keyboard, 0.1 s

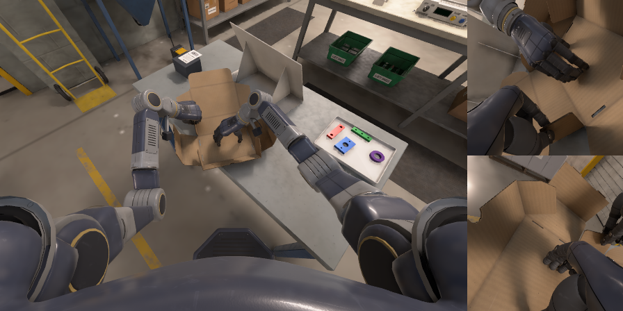R -18 637 432, -1 100 1, -99 0 -15, 75, tips 15 2 125, 21 93 125, 5 92 125, -13 94 122, -27 93 108. L -168 574 489, -10 92 37, -96 0 -26, 0, tips 15 -40 124, 17 -52 125, 7 -44 65, -10 -41 58, -21 -41 52. Base. Head 0 60. Camera 1454, 0 87 50, 100 0 0

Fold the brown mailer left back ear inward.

R> x1 L> d1 s7 middle 0 -1 -1 ring -1 -2 -1
